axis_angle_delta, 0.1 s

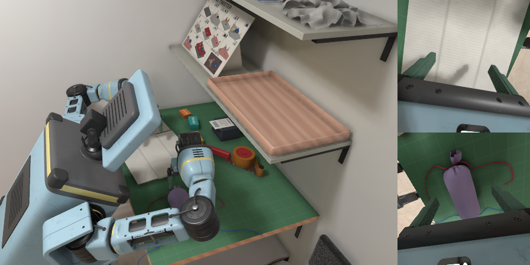R 455 -37 967, 1 11 -99, 100 -3 1, 110. L 421 381 917, 7 -38 -92, -99 -17 -1, 110. Base. Camera 108 -903 1861, 33 75 -58, 93 -36 7

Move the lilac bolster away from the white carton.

right position: -0.8 -2.2 -3.0; rotation: -0.88 0.01 0.48 5.2
left position: -0.1 1.0 -2.2; rotation: 0.98 0.17 -0.05 9.0
base: 0.0 0.0 0.0
